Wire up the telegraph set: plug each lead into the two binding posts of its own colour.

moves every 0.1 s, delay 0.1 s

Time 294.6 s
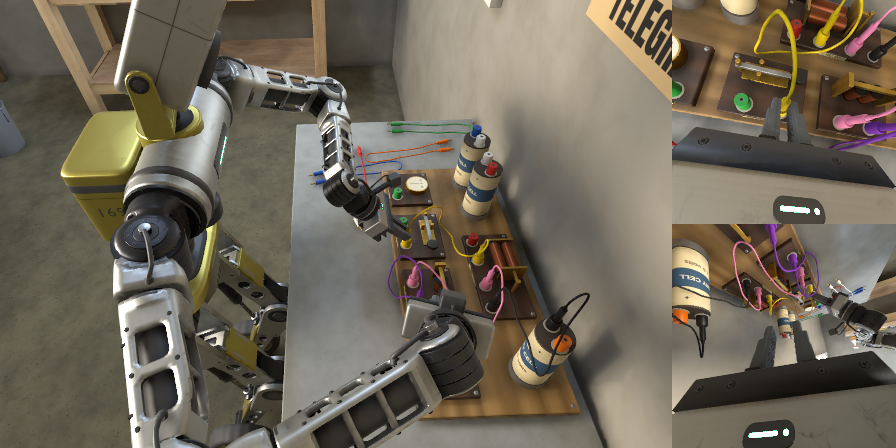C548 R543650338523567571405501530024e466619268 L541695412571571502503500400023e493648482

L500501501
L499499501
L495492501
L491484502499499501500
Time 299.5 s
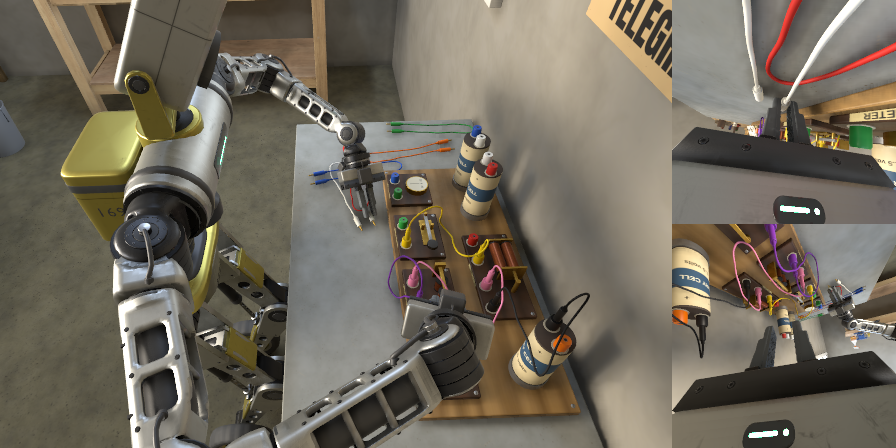C548 R543650338523567571405501530024e466619268 L521706438524571434594500533010e451648514

L491453466501507494500
L488450455501510491500
L487451448501513489500
L486454444501515489500
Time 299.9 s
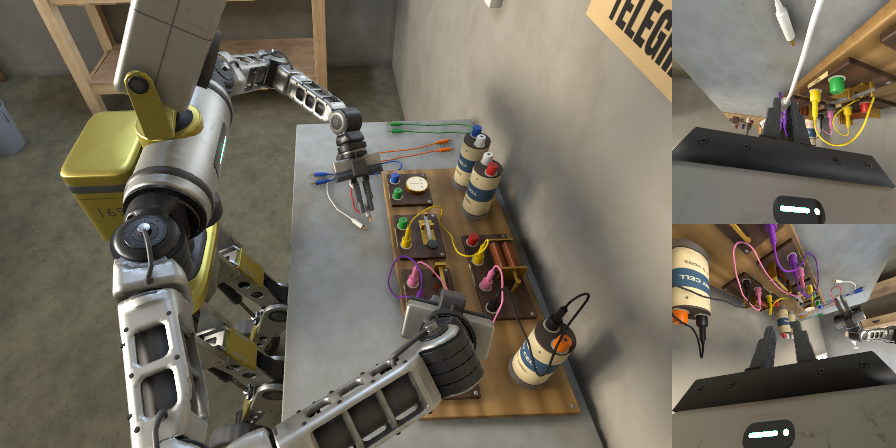C548 R543650338523567571405501530024e466619268 L516685420523569432597487519010e457647513

L486455443500515489500
L486455443499514489500
L486456443499513488500e547505463
L485457443499513488500e549499456
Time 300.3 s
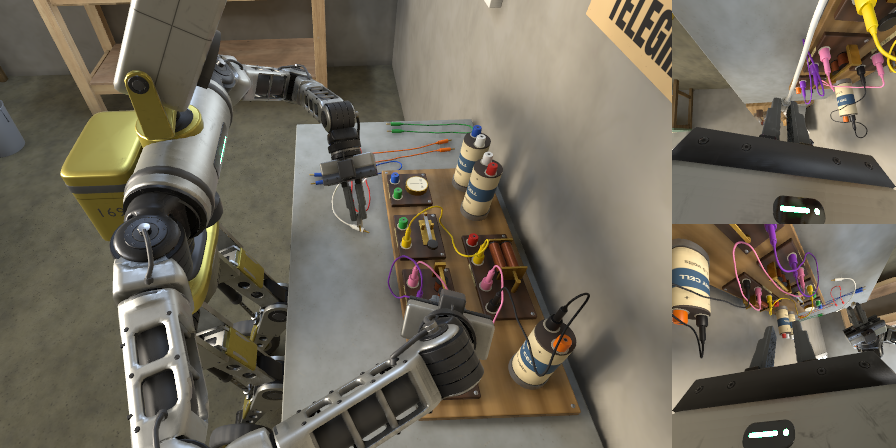C548 R543650339523567571405501530024e466619268 L510665394520566427595470499010e476652499

L485457444499513489500e548493451
L487461449499512489500e542488452
L489466456499511490500
L490470462498510491500
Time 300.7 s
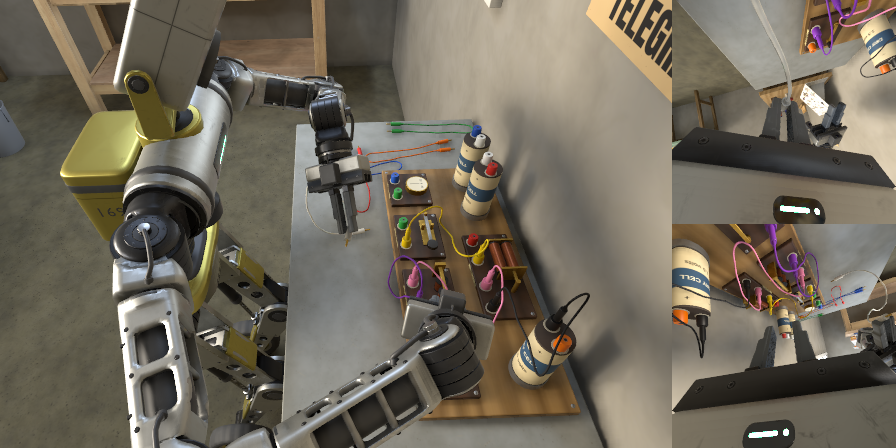C548 R543650338523567571405501530024e466619268 L504648372516562423587455482010e495647478

L491473465498509491500
L492474466499509491500
L492474466499509490500
L491473466499509489500
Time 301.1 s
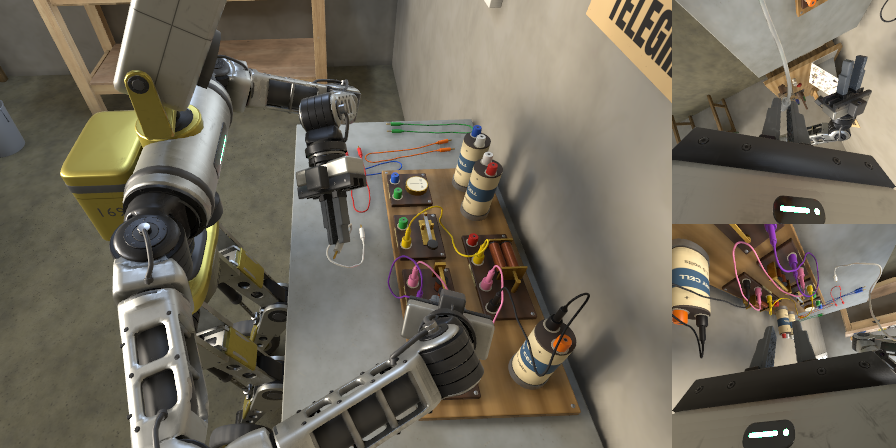C548 R543650338523567571405501530024e466619268 L501636357514559420577443471010e503640462

L491472465499510488500
L490471463499512486500
L490470461499514483500e506471465
L490471463500517478500e504468470
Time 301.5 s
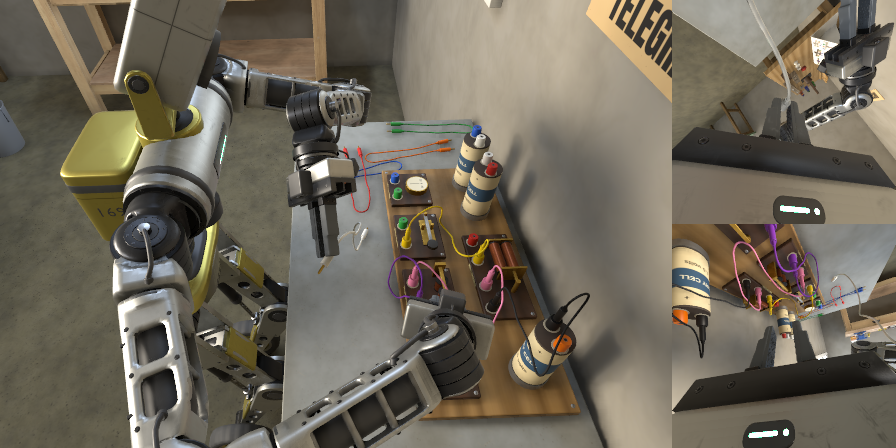C548 R543650338523567571405501530024e466618268 L497623340511555417556428459010e507628446

L492474468500519473500
L495483482501520470500
L498494499503520468500
L503506521506519468500
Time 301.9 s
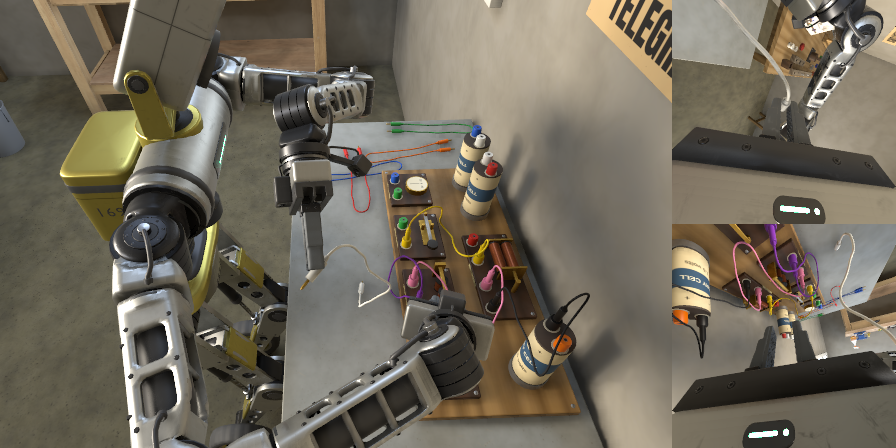C548 R543650338523567571405500530024e466619268 L494616332511553416506415448010e507618441

L507516539508518468500
L509523554508517470500
L510528563509515474500e493507567
Re500498499 L511531567509513477500e484508570
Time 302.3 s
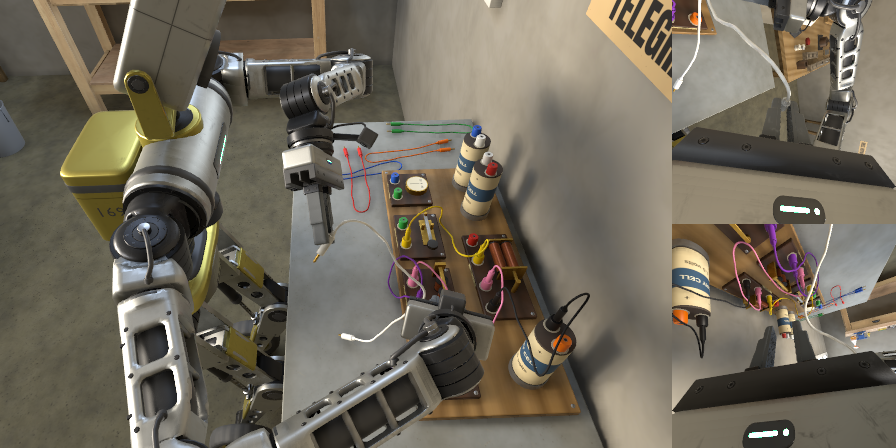C548 R543650338523567571405501530024e466619268 L498625354515557419457430443010e506619463

L511531567509511480500
L511531567509510482500
L511532567509510483500
L511531565509510485500
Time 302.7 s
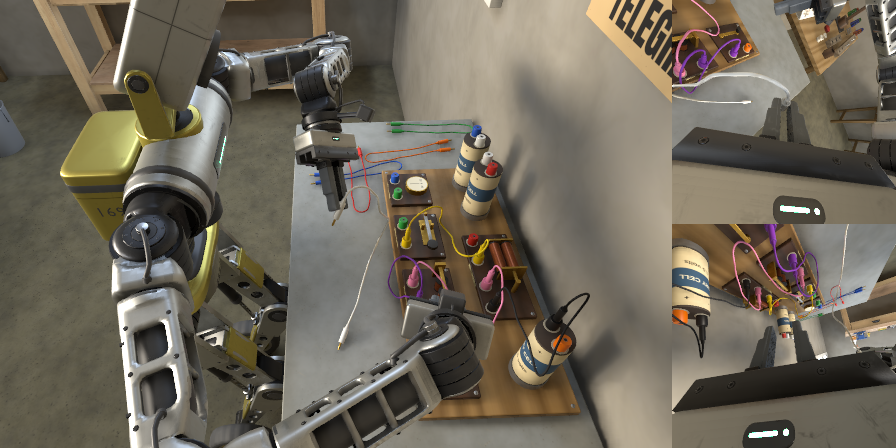C548 R543650338523567571405500530024e466618268 L502639383520562424430454445010e492625494

L510529562509509486500
L510527559508508487500
L510526557508508488500
L509525554507508488500
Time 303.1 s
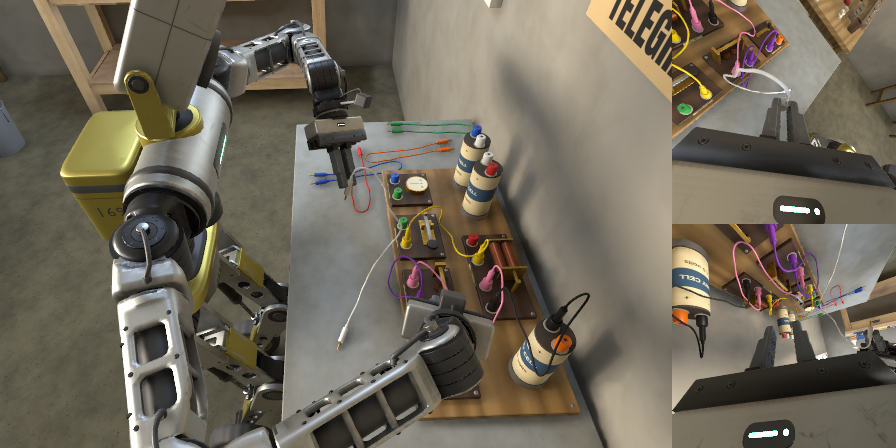C548 R543650338523567571405500530024e466618268 L507651409523567429417476450010e468627514

L509525551507508489500
L508525549507508489500
L508526546507508490500
L507528541506506492500
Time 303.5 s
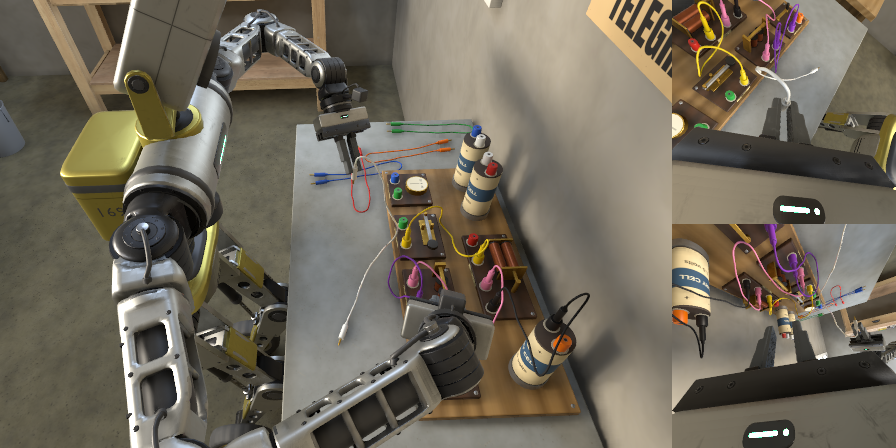C548 R543650338523567571405501530024e466618268 L510662431526570433409494459010e448624522

L506529535504504495500
L504527524
L502524514
L501514506
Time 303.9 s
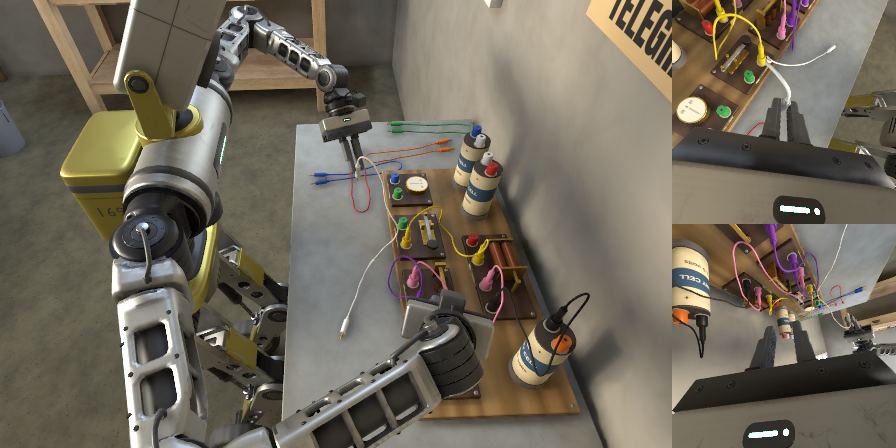C548 R543650338523567571405501530024e466618268 L512674442527571435407500462010e442623523

hold
hold
L500500499
hold
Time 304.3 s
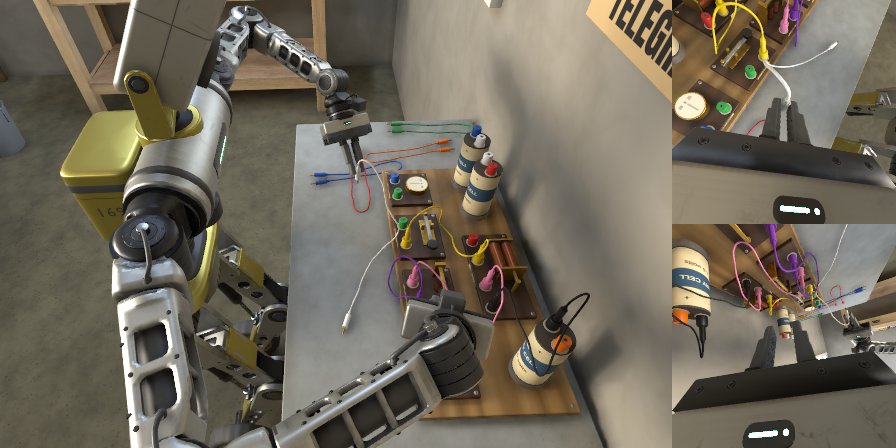C548 R543650338523567571405501530024e466618268 L512675443527571435408500462010e442623523

hold
hold
hold
hold
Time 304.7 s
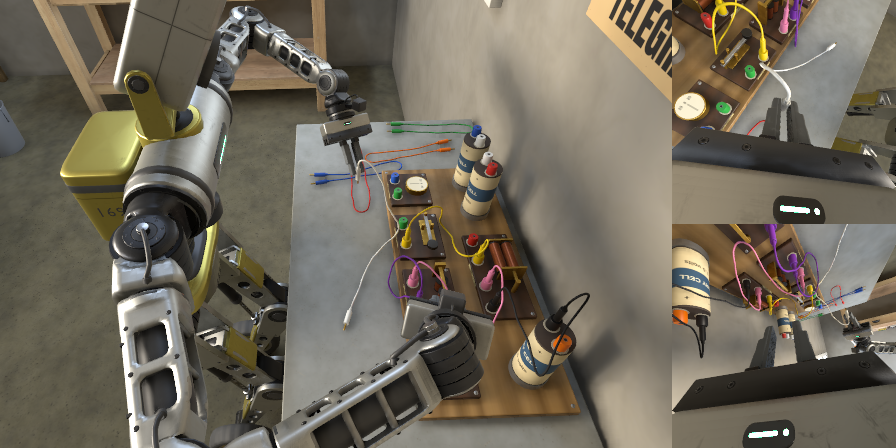C548 R543650338523567571405501530024e466618268 L512675443527571435408500462010e442623523

hold
hold
hold
hold
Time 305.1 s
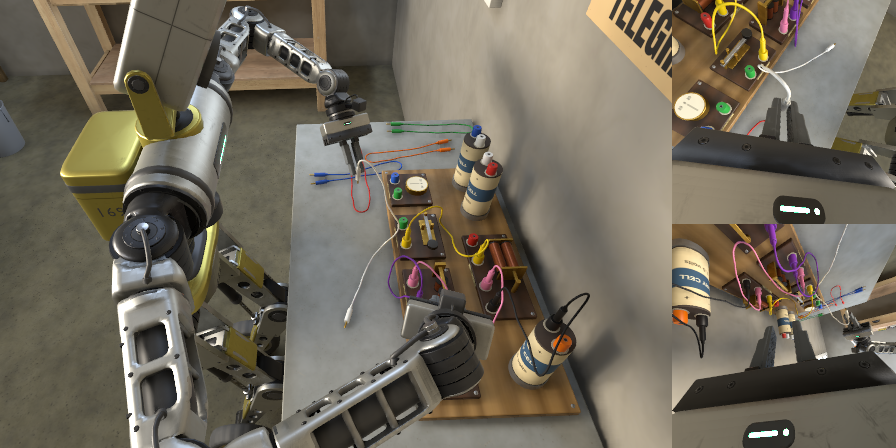C548 R543650338523567571405501530024e466618268 L512675443527571435408500462010e442623523

hold
R498496502500497500500
R496493503500492499500
R495495506499484496500
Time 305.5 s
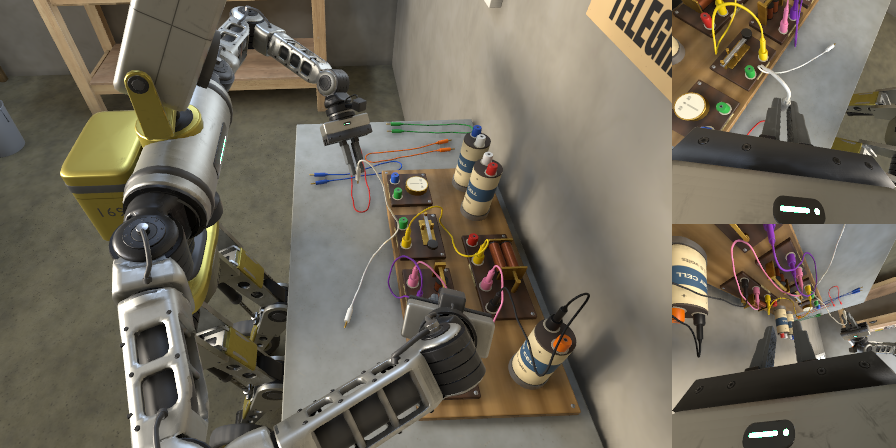C548 R542649339519567572403501525024e467618269 L512675443527571435408500462010e442623523

R493501508498477494500
R490507510498472494500
R489510511498469493500
R488512513498468492500
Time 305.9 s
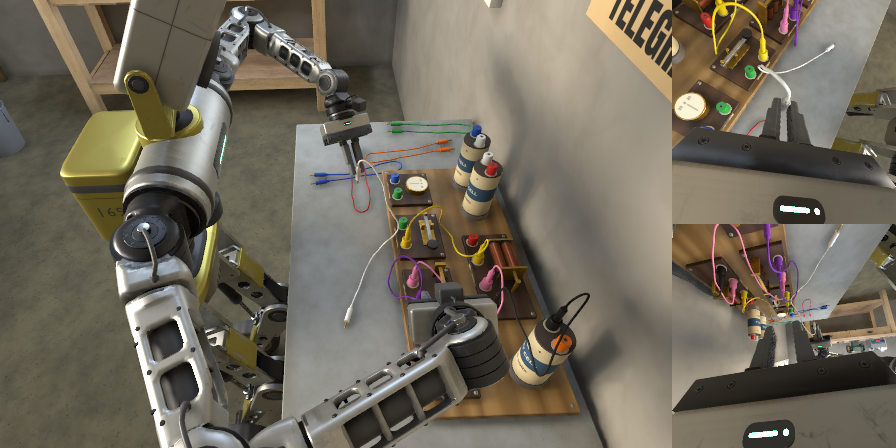C548 R538651343496568573402511485024e475620273 L512675443527571435408500462010e442623523

R487514513497468492500
R487515513497468492500e525502517
R487515513498468492500e524502518
R487515514498468492500e523503519
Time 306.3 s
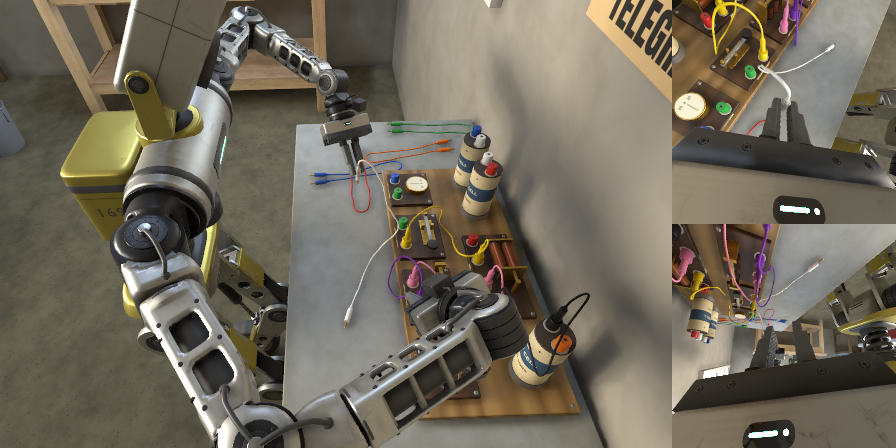C548 R533657349471573562423521440024e485621280 L512675443527571435408500462010e442623523

R486516514497468492500e521503519
R486516514497468493500e520503520
R486516514497468493500
R486517514498468492500
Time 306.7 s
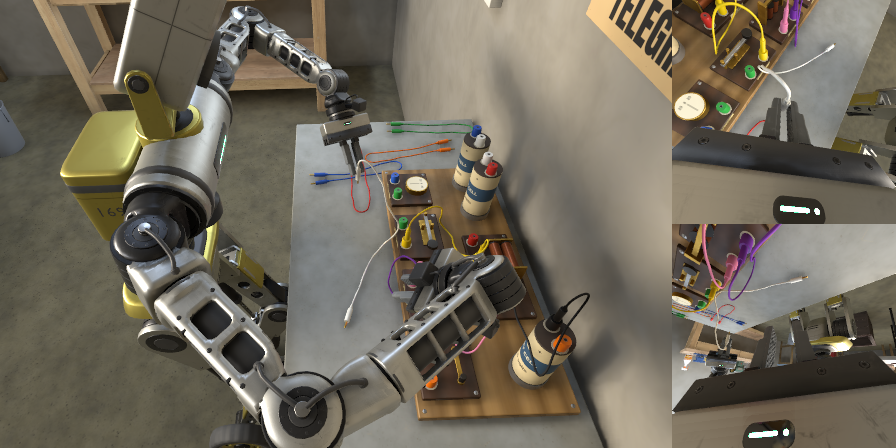C548 R526664355454579540463524410024e495623289 L512675443527571435408500462010e442623523

R486517514498468492500
R487516514497468492500
R487516514497468492500
R486516514498468493500
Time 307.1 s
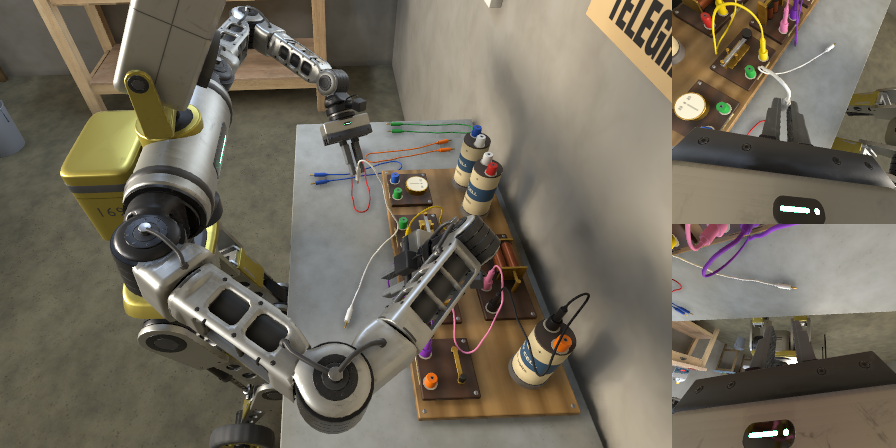C548 R521671361451586513513522403024e501625299 L512675443527571435408500462010e442623523

R487516514498468493500e512500521
R487516513498468492500e512498522
R488515513498468492500
R488516513498469492500
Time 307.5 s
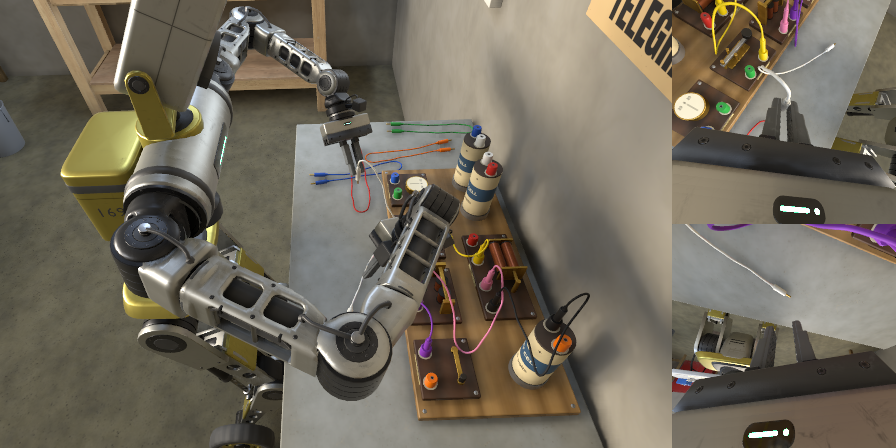C548 R515678367461591488559515421024e506625308 L512675443527571435408500462010e442623523

R488516513497469492500
R488517512498469493500e509492523
R490519510498471493500e507492520
R492521507498476494500e505499517
